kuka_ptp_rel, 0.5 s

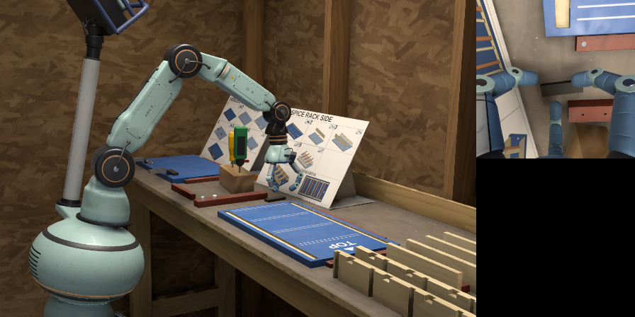R joints 9 19 95 -7 54 -152, 482 -111 37, 0 -13 -99, -84 53 -7, 47, tips 0 -33 136, 27 15 135, -26 15 135. Torso joints 162. Base. Camera -607 -1877 548, 46 87 -19, 88 -47 0

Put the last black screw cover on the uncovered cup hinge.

PTP_REL {A1 2.06, A2 0.43, A3 0.28, A4 8.86, A5 -0.10, A6 -7.96}
GRIP(43.0)
SET_thumb({thumb_x 0.0, thumb_y 3.3, thumb_z -2.1})
SET_index({index_x -0.2, index_y -0.8, index_z -0.3})
SET_middle({middle_x 0.3, middle_y -0.6, middle_z -0.3})
